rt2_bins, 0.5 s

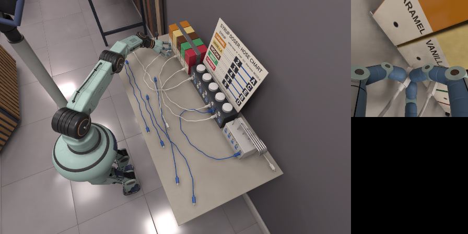R 667 504 53, 80 -6 -60, 24 -89 40, 10, tips 0 -15 132, 9 4 131, -11 10 133. Base. Camera 246 -564 1086, 20 45 -87, 91 -40 -1

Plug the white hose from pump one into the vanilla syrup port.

0 134 129 129 129 135 128 255 128 129 128 125 126 126 129 127 127 128 128 128
